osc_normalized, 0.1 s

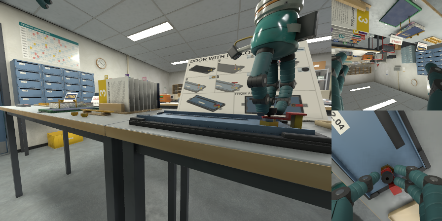R 449 27 49, 1 1 -100, 91 -41 0, 23, tips 0 -20 145, 12 20 146, -12 19 146. L 206 578 335, 65 58 -50, -63 78 8, 126, tips 0 75 145, 12 -74 147, -12 -74 147. Base. Camera 166 54 61, 81 58 -9, 58 -81 0

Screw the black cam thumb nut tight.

[0.000, 0.000, 0.000, 0.000, 0.000, 0.000, 0.45, 0.000, -0.036, 0.000, 0.000, 0.034, 0.001, 0.000, 0.037, 0.000, 0.000, 0.000, 0.000, 0.000, 0.000, 0.000, -1.00, 0.000, 0.000, 0.000, 0.000, 0.000, 0.000, 0.000, 0.000, 0.000, 0.000, 0.000, 0.000]
